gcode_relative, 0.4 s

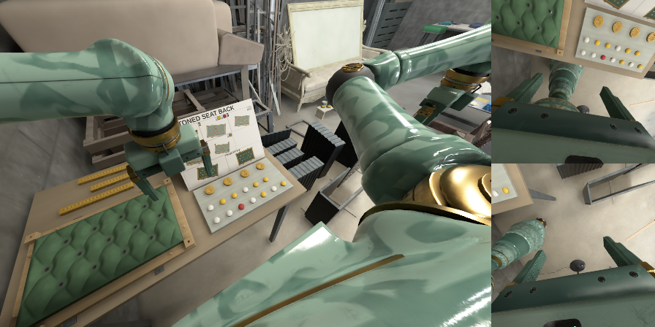R 183 -677 1201, 0 0 -100, 0 -100 0, 110. L 349 -29 1194, 0 0 -100, 0 -100 0, 110. Base. Head -31 48. Camera 101 -40 1489, 57 -34 -75, -52 -86 0

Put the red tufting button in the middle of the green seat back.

T2 G91 G1 X-0.7 Y0.2 Z0.4
M100 (base) 26.7 -74.3 -13.3
